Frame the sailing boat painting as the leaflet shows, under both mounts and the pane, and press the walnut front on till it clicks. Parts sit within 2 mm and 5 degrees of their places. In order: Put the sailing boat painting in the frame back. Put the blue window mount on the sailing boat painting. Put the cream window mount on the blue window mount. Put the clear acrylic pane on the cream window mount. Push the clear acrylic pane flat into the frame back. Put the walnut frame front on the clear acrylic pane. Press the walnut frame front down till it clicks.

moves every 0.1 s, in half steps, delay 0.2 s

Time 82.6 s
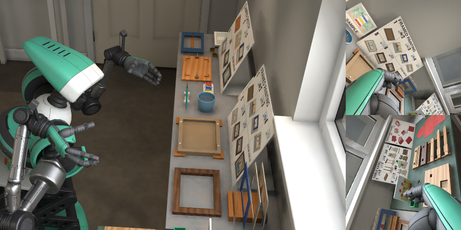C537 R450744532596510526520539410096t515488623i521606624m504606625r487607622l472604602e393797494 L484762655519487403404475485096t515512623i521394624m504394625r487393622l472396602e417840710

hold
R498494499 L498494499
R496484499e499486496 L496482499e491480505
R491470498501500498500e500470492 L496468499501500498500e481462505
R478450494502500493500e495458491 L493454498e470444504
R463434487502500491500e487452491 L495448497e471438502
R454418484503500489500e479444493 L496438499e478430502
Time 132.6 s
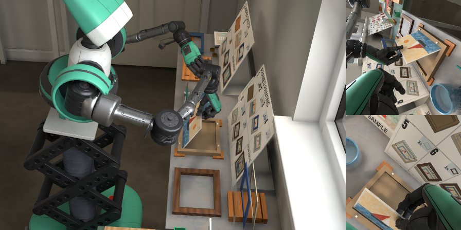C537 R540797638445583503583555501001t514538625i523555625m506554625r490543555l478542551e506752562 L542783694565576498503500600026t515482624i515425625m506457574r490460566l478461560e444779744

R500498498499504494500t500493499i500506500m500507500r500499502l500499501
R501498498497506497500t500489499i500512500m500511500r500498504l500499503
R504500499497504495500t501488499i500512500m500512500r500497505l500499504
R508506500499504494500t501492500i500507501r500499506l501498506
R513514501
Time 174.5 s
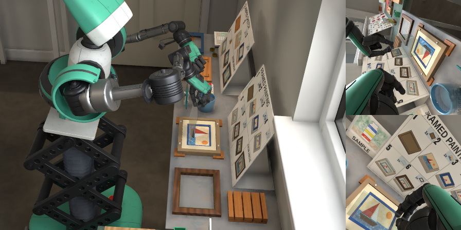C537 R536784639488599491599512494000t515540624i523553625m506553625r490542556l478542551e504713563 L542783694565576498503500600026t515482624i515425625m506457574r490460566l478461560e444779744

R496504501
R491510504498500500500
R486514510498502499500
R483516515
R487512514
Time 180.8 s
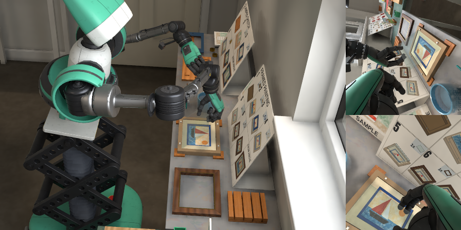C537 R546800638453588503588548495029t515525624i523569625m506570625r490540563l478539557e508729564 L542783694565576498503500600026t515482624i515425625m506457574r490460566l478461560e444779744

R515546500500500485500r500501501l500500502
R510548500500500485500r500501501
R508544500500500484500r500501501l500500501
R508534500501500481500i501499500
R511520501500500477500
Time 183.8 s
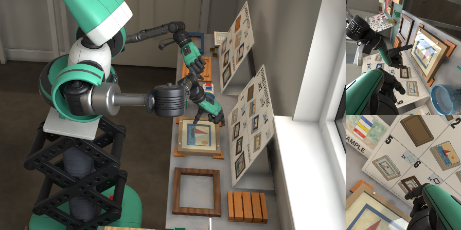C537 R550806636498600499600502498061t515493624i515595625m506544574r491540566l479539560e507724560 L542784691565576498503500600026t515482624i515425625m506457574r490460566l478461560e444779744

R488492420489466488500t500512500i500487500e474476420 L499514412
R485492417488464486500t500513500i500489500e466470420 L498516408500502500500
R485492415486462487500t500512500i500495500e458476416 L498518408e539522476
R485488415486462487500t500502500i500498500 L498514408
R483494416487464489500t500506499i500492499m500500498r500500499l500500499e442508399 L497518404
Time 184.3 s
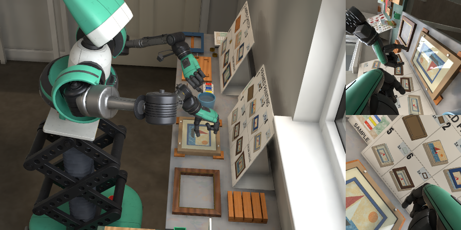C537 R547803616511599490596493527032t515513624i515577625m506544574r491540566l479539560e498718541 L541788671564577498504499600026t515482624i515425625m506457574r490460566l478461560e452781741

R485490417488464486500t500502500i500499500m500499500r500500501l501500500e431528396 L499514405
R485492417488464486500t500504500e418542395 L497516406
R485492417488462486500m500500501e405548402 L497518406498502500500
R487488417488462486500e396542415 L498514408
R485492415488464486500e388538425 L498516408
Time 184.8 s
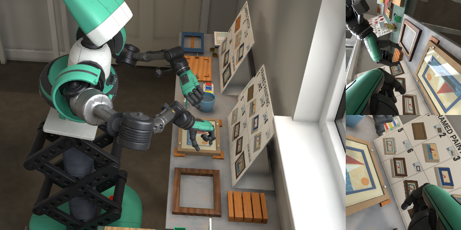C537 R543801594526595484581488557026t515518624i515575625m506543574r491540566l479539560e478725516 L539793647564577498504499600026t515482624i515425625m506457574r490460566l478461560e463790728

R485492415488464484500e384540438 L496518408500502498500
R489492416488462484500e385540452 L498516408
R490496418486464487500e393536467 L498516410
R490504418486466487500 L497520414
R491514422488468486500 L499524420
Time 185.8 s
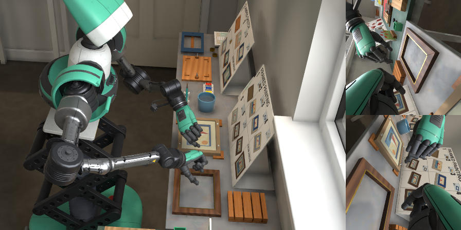C537 R535805554555583489532492595026t515518624i515576625m506543574r491540566l479539560e432739502 L536805604564577497505500600026t515482624i515425625m506457574r490460566l478461560e473800696

R492534436489472490500 L498530433
R491530440489472490500e493496498 L499528436
R495522454492478492500 L498522451
R496516468495486495500 L498512468
L499506486
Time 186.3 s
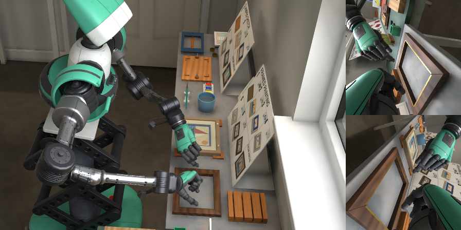C537 R532813539563577496509499600026t515518624i515576625m506543574r491540566l479539560e428740502 L535813588564577497505500600026t515482624i515425625m506457574r490460566l478461560e476799685

R499502496
hold
R500500500
R500502500 Lt500498500i500501500
R500508500500498500500t500505500i500495500m500500499r499500499l500500499 L500508502t500499500
R501516498t500501500i500499500m501500500r499500500l499500500 L503518503
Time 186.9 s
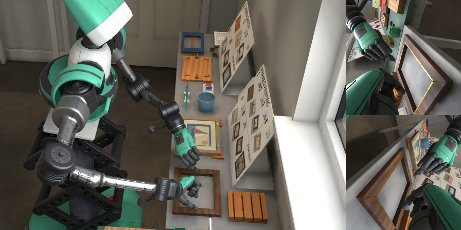C537 R532813537564577496506500600026t515518624i515576625m506543574r491540566l479539560e429740502 L535813586564577496505500600026t515482624i515425625m506457574r490460566l478461560e476799684

R503526495t500507499i500494499m500500499r500500499l500500499 L504530507502498500500
R504534493500500502500t500498500i500501500m500500501r501500500l500500501 L504536509
R505536495500498502500r500500501 L502538508500498500500
R501534498t500501501i500499501r500500501 L501532504t500498500i500503500
R500524500t500504500i500496500 L500524500t500496500i500505500
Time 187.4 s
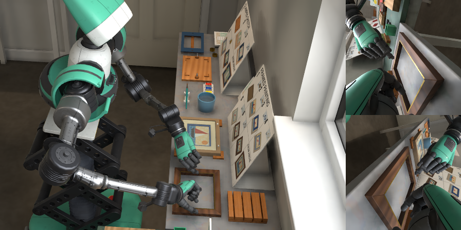C537 R533819536564577497505499600021t515522624i516572625m506543574r491540566l479539560e434740502 L536820587564577498504499600024t515481624i515425625m506457574r490460566l478461560e474800686

R498516500t500505500i500495500 L500516500t500496500i500505500
Rt499505500i499495500 Lt500496500i500505500
Ri499495500 Lt500496500i500505500
Rt501505500i500494500 Li500505500
Rt501505500i501493500 Lt500496500i500506500
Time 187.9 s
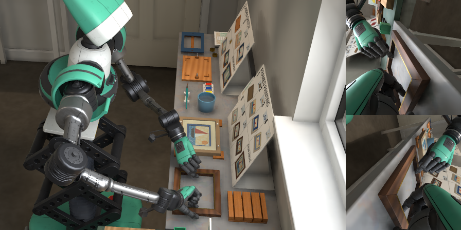C537 R533824536564577498504499600016t514525625i515569626m506543574r490540567l479539560e436739502 L536824587564577497504500600017t515476624i515431626m506457574r490460566l478461560e473801686

Rt501501500i501492500 Lt500496500i500506500
Ri501491499 L500500500t499499500i500506500
Ri502489499 Lt500491498i501510497
Rt501502500i501493499 Lt503471489i505528487m500500498r500500498l501500498
Rt502522493i504477491m500500498r500500498l500500498 Lt506455477i509542473m500500497r500500497
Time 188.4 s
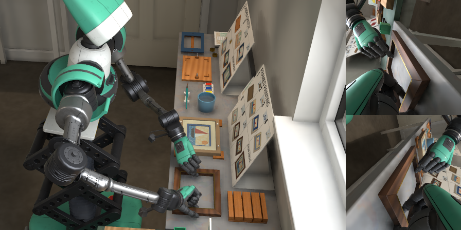C537 R533824536564577498504499600012t514527625i515564627m506543575r490540567l479539560e436739502 L536824588564577497504500600011t515473625i515437626m506457574r490460566l478461560e473801686

R501498496t505540482i508460478m500500497r500500497 L500492500t507452472i511545468m500500497l501500497
R501488498t508551470i512451465m500500497l501500497 L500484502t507451471i511546467m500500497r500500497
R501472506m500500497r500500497 L502468508t507453472m500500497r500500497l501500498
R499458519t506544476i510456472m500500497r500500497l501501497 L500458516t507455474i512550467m500500497r500500497l501500498
R498452542t505539480i510456475m500500497r500500497 L499454537t507456474m500500497r500500497l500500498
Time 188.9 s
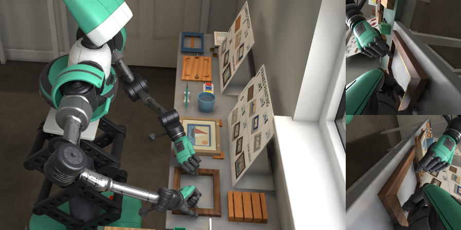C537 R533822536564577498505499600007t515530624i515562626m506544572r490540564l479539557e434740502 L536823588564577498504500600006t515468623i515436625m506456570r490460562l479460557e473800687

R499456562t506542477i511452470m500500497r500500497l500500498 L500456556
R500468584t507547472i512450465m500500497r500500497l500500498 L503470578m500500497r500499497l500499498
R500480599m500500497l500500498 L503482594
R499488610m500500497r499501498l500501498 L503494602m500500497l500499498
R499492612t506545473i512449465m500500497l500501498 L501496605
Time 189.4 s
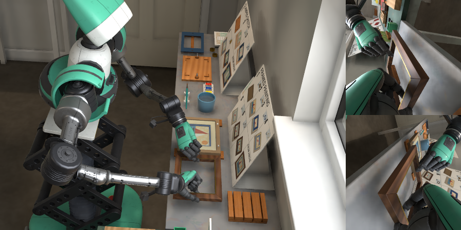C537 R534813549563577497505500600007t515531624i515563626m507544567r491540559l479540554e435739502 L537814601564577497504500600006t515468623i515436625m506456565r490460558l478460553e473799700

R497494610501500498500 L503500602i512550467m500499498r500499499l500499498
R496496606m500501498r500501499l500501499 L502498598
R496496606e568510516 L502500598500500500500e462470580
R496496608502498500500 L502500598r500498499
R495496611r500501499 L503500602
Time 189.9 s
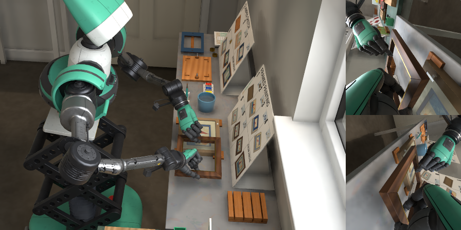C537 R536813574564577496506501600007t515533623i515564625m507545563r490541557l478541551e451739503 L539813627564576497505500600007t515468623i515436625m506455562r490458556l478458551e467792723

R497494612 L503498602
R496496608 L502500598
R498498597 L501504588
R498500583 L502506574
R497502569 L502508559
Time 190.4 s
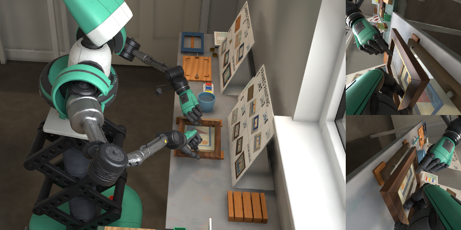C537 R538813600564577496506501600007t515533623i515564625m507545562r490542556l478542551e469747511 L541813653565576497505500600007t515468623i515437625m506455562r490457556l478458550e458778743

R497502552e534518529 L500506543
R497502536e524510521 L499504529
R497500521 L500502515
hold
hold
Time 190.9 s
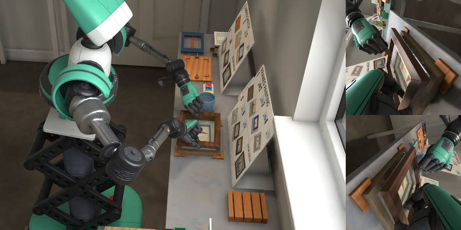C537 R538814613564577496506501600007t515533623i515564625m507545562r490542556l478542551e477752517 L541814666565576497505500600007t515469623i515437625m506455562r490457556l478458550e454769749

hold
R499500504502498500500 L499500496
R500502502504496499500 L498502492500498500500
R501506498504494499500 L497504488502496500500
R503508495504494499500 L495506487502494500500
R503508495504494501500 L495506487502494500500
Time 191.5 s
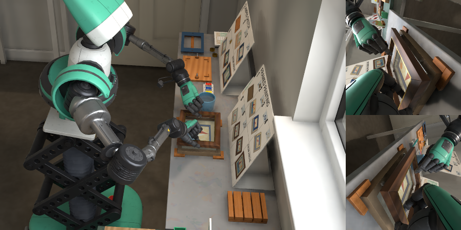C537 R539815613564577497505500600007t515533623i515564625m507545562r490542556l478542551e477752517 L541815666565576498504500600007t515469623i515437625m506455562r490457556l478458550e454770749

R501506498 L495504489502496500500
L498500492
hold
hold
hold
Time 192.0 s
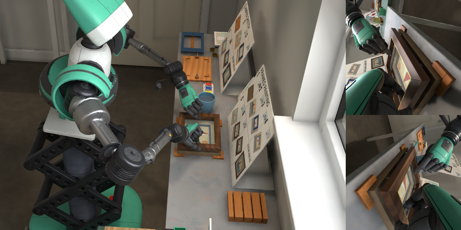C537 R540817611564577500503498600007t515533623i515565626m507545562r490542556l478542551e476751516 L541816664565576501501498600007t515469623i515437625m506455562r490457556l478458550e454772747

R499498504
R499500504 L501500496
R499502504 L501502496
R497504505 L501506496
R497506505 L501508496
R497506505 L499508496
R500506506 L499510496
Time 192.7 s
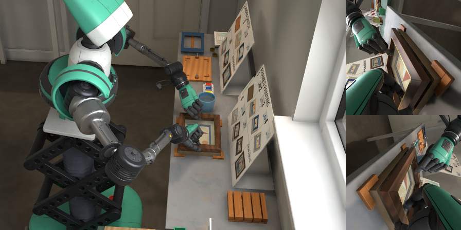C537 R540818611564577500503498600007t515533623i515565625m507545562r490542556l478542551e476752516 L541817664565576501501498600007t515469623i515437625m506455562r490457556l478458550e454772747

R500508506 L501512496
R497510505 L501510496
R497512505 L501512496
R499512504 L501514496
R500512506 L501514496
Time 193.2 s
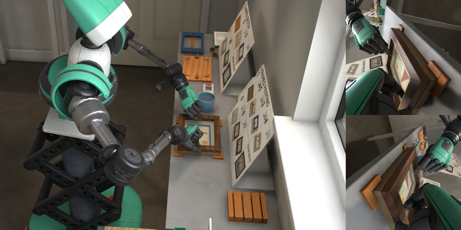C537 R540819611565576500503498600007t514533623i515565625m507545562r490542556l478542551e476753517 L541818664566576501501498600007t514469623i515437625m506455562r490457556l478458550e454773747

hold
hold
Rt503524490i506469487 Lt504474490i505528488
R499510504t500501500i500499500 L501510496t500499500i500500501
R499508504t500499500i500501500 L501508498t500501500i500498500
R500504502i500503500 L502506500i499497500
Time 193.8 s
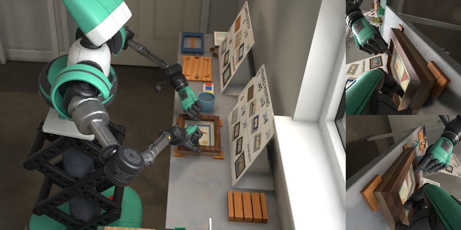C537 R540820612565576500502497600009t514530624i515563625m507545562r490542556l478542551e476754517 L540819664565576501501498600009t514471624i516438625m506455562r490457556l478458550e454773747

R500502500500498500500t501501499i500504500 L502500500t501500499i500497500
R500498500t501500499i500504500 L500496500t501500499i500496500
R498490500t501492500i500510500m500499504r500500503l500498502 L498488500500500498500t501508500i500489501m500501504r500502504l500501503
R498480499t501490500i500512500m500499506r500499504l501498503 L498480500t501509500m500501506
R497466495t501492501i500505500m500500506r500497504l501498506 L495466505t501506501i500496500m500500506r500502507l501502506
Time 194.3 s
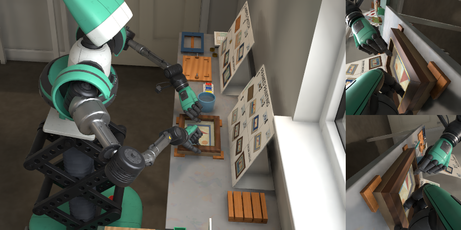C537 R540819612565576501501497600016t514526623i515570625m507544563r490542557l478541552e476753516 L541818664565576501501498600017t514475623i515431625m506456563r490457557l478459551e454773747

R495454487t501498501i500499500m500500506r500499505 L495454514t500501501m500500506l500501503
R495440470m499500506r500500504 L498440532i500501500m500500506r500500504l500500502
R498432449r500501503l500500502 L500432549r500500502l500500502
R500428436500502498500t500501500m500500502r500500502l500500502 L500428564t500499500r500500502
R500432434r500500502 L499432568
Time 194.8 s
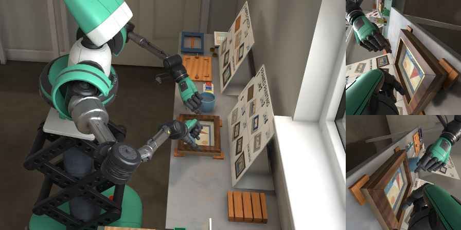C537 R538806607565576501501497600024t515520624i515574625m506544573r490541564l479539558e471744511 L540806670566575501501498600024t515480625i515426625m506457573r490459564l478460557e453761753

R501446446 L500446556500498500500l501500501
R501462463 L501464537l501500501
R501482481 L502484518
Ll500501501
hold
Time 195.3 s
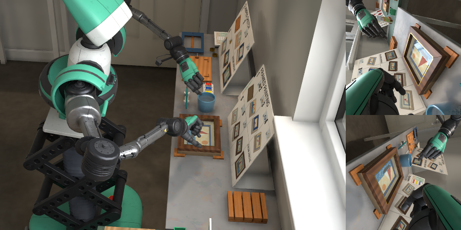C537 R537794595565576501502497600024t515520624i515574625m506544574r490541566l479539559e459737506 L541794681566575501500498600023t515480624i515426625m506457574r490459566l479460559e450737758

Ll500500501
hold
hold
hold
hold
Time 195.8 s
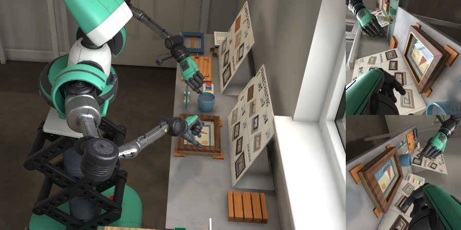C537 R537794595565576501502497600024t515520624i515574625m506544574r490541566l479539559e459737506 L541794681566575501500498600023t515480624i515426625m506457574r490459566l479461560e450737758

hold
hold
L500498500
hold
hold
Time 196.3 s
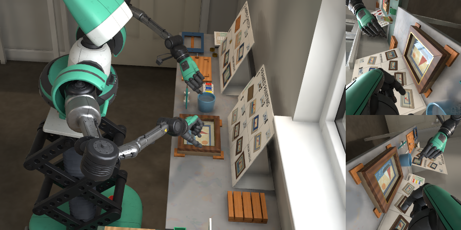C537 R537794595565576501502497600024t515520624i515574625m506544574r490541566l479539559e459737506 L541794681566575501500498600023t515480624i515426625m506457574r490459566l479461560e450737758

done
